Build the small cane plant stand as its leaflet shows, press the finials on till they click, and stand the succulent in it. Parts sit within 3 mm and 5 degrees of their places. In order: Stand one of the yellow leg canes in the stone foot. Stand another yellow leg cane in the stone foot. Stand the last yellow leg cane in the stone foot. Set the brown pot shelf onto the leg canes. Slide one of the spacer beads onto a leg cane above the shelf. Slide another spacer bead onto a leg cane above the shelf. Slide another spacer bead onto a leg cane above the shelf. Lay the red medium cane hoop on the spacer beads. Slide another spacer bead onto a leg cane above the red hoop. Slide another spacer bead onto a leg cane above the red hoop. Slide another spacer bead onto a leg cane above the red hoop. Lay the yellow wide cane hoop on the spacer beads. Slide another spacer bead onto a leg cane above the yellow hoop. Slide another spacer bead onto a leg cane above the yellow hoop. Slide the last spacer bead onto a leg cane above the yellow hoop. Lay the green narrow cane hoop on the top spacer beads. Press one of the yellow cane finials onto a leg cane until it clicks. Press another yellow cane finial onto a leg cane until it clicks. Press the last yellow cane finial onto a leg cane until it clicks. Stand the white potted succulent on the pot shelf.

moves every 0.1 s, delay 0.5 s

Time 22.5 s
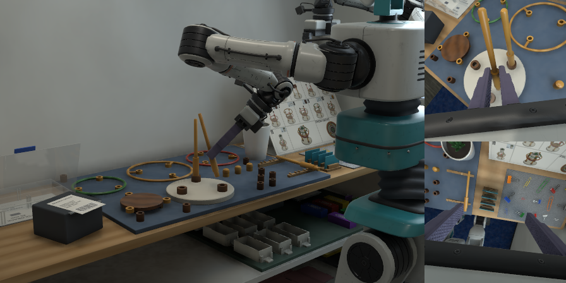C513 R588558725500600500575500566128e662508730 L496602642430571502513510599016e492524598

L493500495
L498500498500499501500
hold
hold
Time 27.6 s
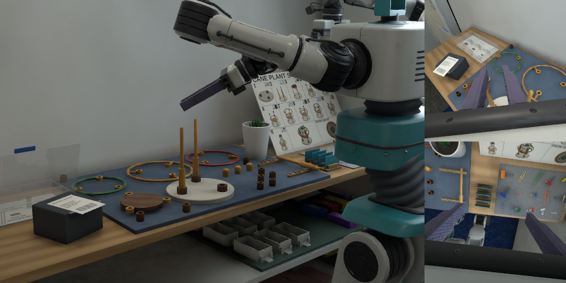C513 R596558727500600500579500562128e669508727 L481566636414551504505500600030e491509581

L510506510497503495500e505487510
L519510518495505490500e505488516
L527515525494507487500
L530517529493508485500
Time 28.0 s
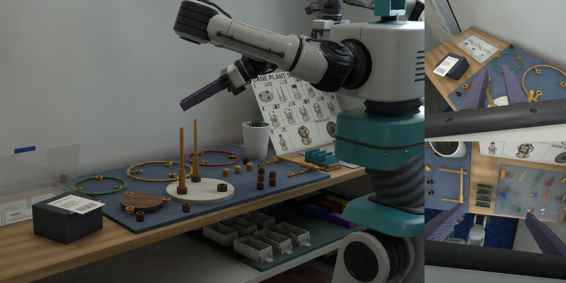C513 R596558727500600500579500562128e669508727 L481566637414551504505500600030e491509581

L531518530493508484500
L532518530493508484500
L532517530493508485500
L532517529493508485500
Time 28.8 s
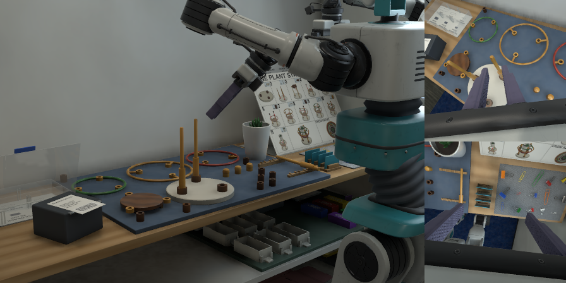C513 R596558727500600500579500562128e669508727 L501578655437577505524513596027e494505597

L533515528494508484500
L532515528494508484500
L532515528493508485500
L533515528493508485500
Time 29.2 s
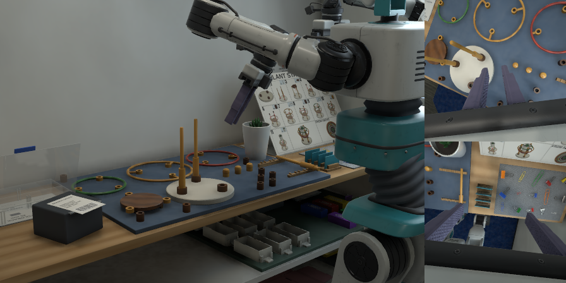C513 R596558727500600500579500562128e669508727 L515585668457590501539517591027e497508609

L533515528494508485500
L532515527494508485500
L532514527493508485500
L532513527493508485500
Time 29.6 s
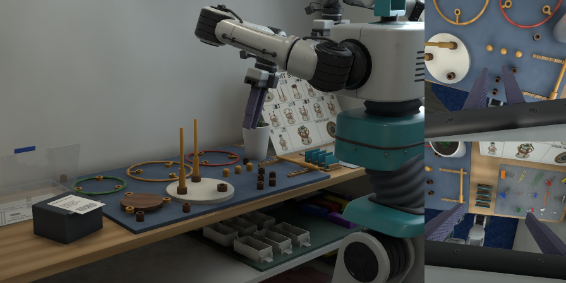C513 R596558727500600500579500562128e669508727 L530592680478598495553516583027e501514621

L531513526494508485500
L528512523494508485500
L525512518494507486500
L526515509496505491500
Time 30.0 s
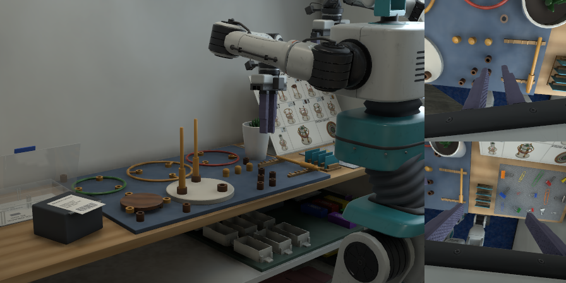C513 R596558727500600500579500562128e669508727 L545598692500599484566512574027e510523634

L527519498498502496500
L524522487
L521522479
L516517479
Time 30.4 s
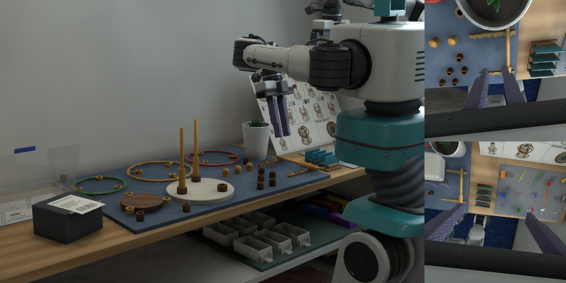C513 R596558727500600500579500562128e669508727 L559604702520594472577503564027e525533647

L511512485500500499500
L506506492
hold
hold
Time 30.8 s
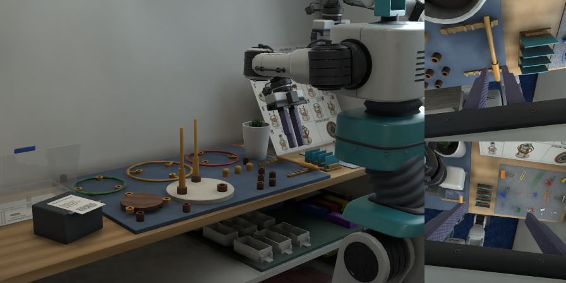C513 R596558727500600500579500562128e669508727 L570612699525591468579501562027e533540650

hold
L498506502
L497512504
L497515503
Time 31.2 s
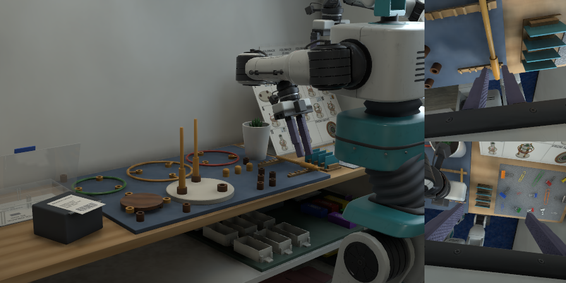C513 R596558727500600500579500562128e669508727 L574617693525591468579500562027e527543647

L499516501
L500515500
L500511501
hold
L500502500
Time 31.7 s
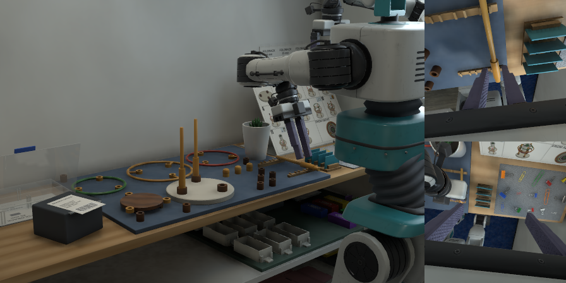C513 R596558727500600500579500562128e669508727 L573619694525591468579500562027e528545648

L500500500501500500473
hold
hold
L500500500
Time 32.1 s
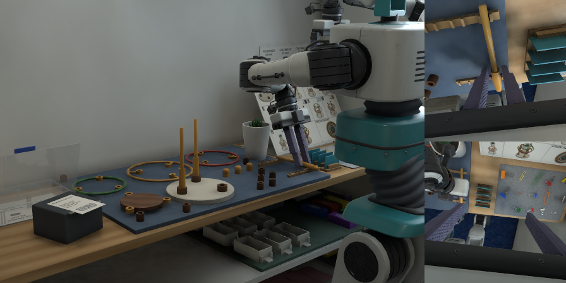C513 R596558727500600500579500562128e669508727 L573625695525591468579500562027e530548648

hold
hold
L500499500
L500493500
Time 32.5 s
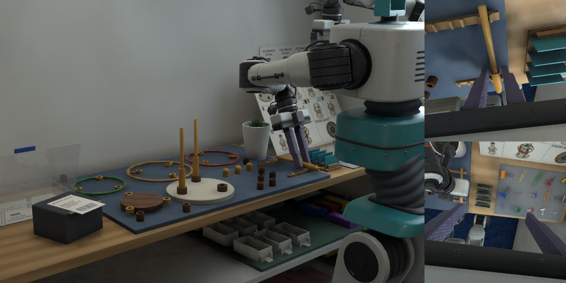C513 R596558727500600500579500562128e669508727 L573626695525591468579499562027e529548648

L499486499500499501500e495488499
L495486495500497504500
L490489491501495507500
L484491487501493511500
L480492483502491514500
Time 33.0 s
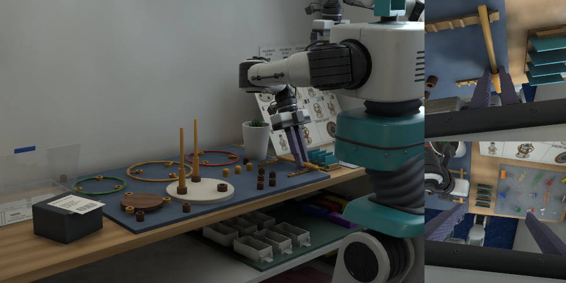C513 R596558727500600500579500562128e669508727 L573625695525591468579499562016e529548648

L478492481502490515500
L478492481502489516500
L478493481502489516500
L478493481502490515500
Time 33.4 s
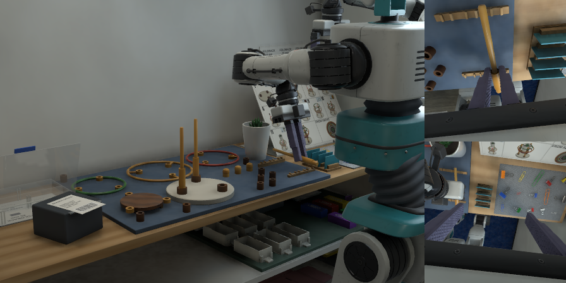C513 R596558727500600500579500562128e669508727 L570620692520594471575505566016e525542646

L478492481501490515500
L478492481501489516500
L478493481502489516500
L478493481502490516500
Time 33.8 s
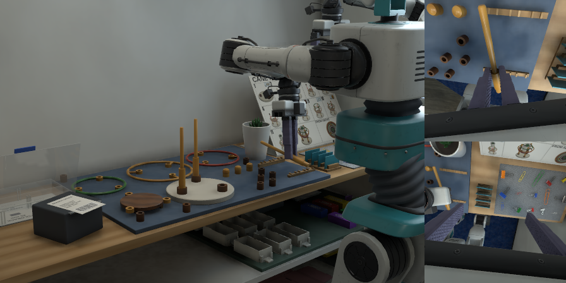C513 R596558727500600500579500562128e669508727 L560616684501597477561518578016e517534641

L478493480502490516500
L479494480502489516500
L479494480502489516500e502486499
L478493479502490515500
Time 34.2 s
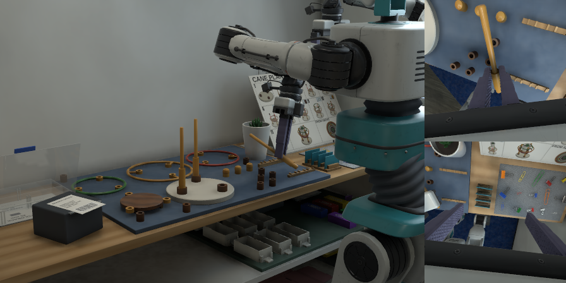C513 R596558727500600500579500562128e669508727 L550613676482596479542527587016e514526638

L478493478502490515500
L478494478502489516500
L478494479502489516500
L478494479502489516500
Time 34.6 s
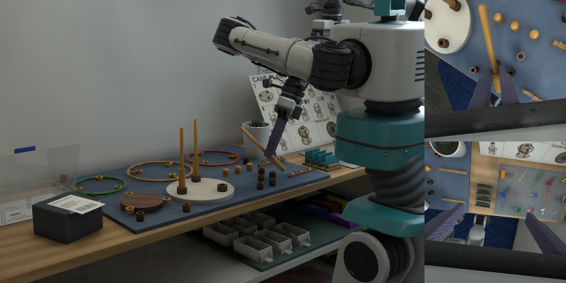C513 R596558727500600500579500562128e669508727 L541610667462590479520530593016e513521637

L479494478502490516500
L479494478502490516500
L479494478503490516500
L479495477503489516500
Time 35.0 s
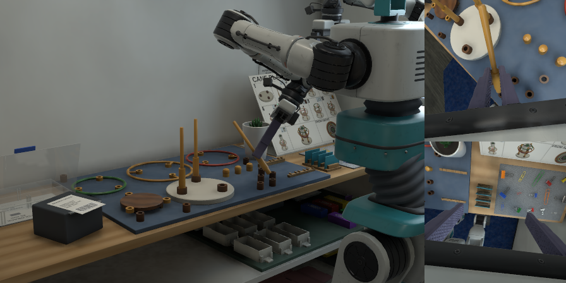C513 R596558727500600500579500562128e669508727 L531607658446580475498528596016e514516636

L479496477502489515500
L480496478502490515500
L481495478502490515500
L482496479502490515500
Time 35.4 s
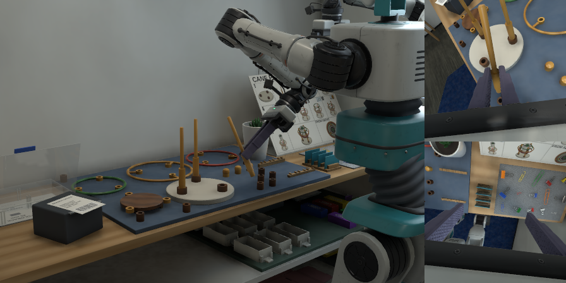C513 R596558727500600500579500562128e669508727 L521605648432567469477521595016e515516637

L486498484502492511500
L491498490501496507500
L496499495500498503500
hold
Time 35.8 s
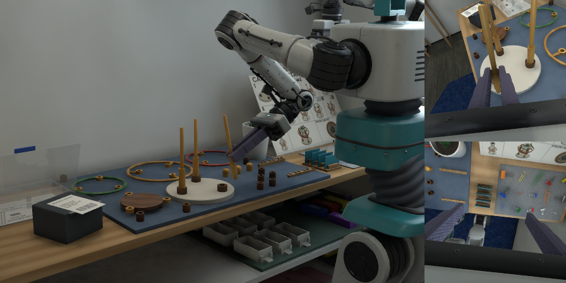C513 R596558727500600500579500562128e669508727 L512603639424551460458509590016e515517638

L500500500500500500500
hold
hold
L500504501
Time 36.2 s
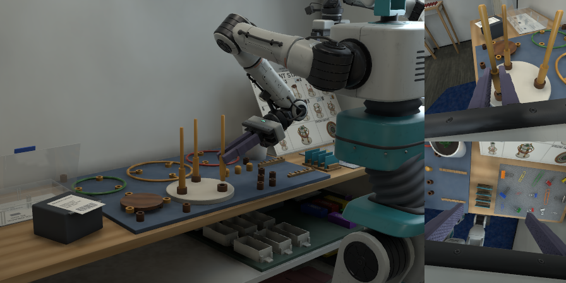C513 R596558727500600500579500562128e669508727 L506602632422541453449500586016e514519638

L500507501
L500508501
L500508500
L500507500
L500505500
L500503500
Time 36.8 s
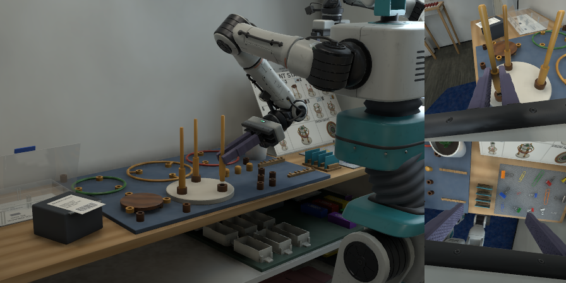C513 R596558727500600500579500562128e669508727 L506602632422541453449500586016e514520638

hold
hold
hold
L500502500
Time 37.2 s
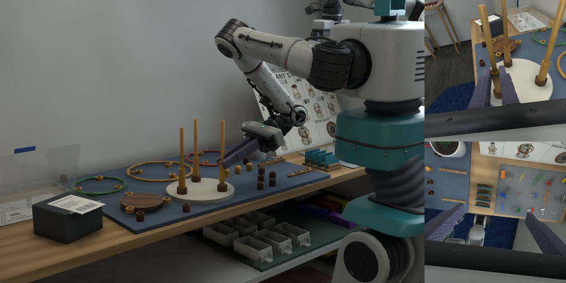C513 R596558727500600500579500562128e669508727 L506606633422541453449500586016e515523639

L500504500
L500505500
L501505500500500500514
hold
L500501500
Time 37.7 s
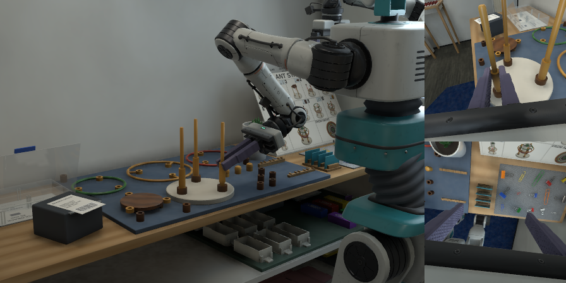C513 R596558727500600500579500562128e669508727 L506607633422541453449500586016e515523639

hold
L500499500
L500491500
L500481500500500500540e500483497
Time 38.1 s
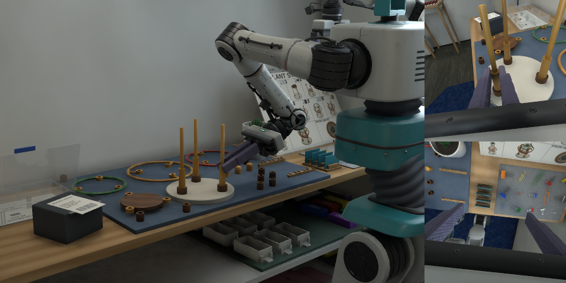C513 R596558727500600500579500562128e669508727 L506609633422541453448500586016e515525640

L500470500500500500540e501472495
L500461500500500500540e507460494
L499458500500500500540e508457491
L499458499500499500537e507459487
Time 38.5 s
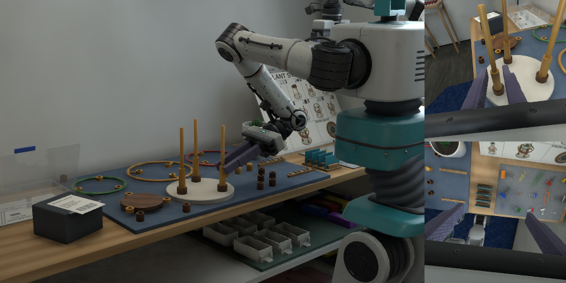C513 R596558727500600500579500562128e669508727 L506609633422541453449500586030e515525640

L498465497503497498500e505460482
L497474496506495495500e498466475
L494485495509494493500
L492494494511492491500
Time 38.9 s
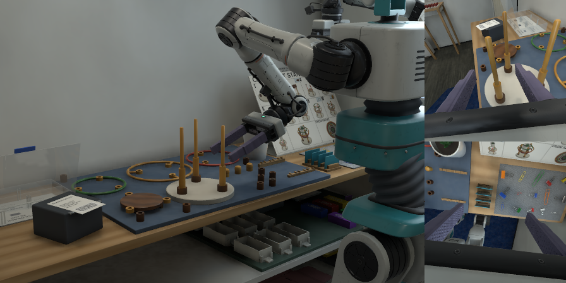C513 R596558727500600500579500562128e669508727 L506596633422541454449500586091e516513637

L490499493513491490500
L490500493513492489500e473497452
L490500493513492489500e474502450
L489500493513491489500
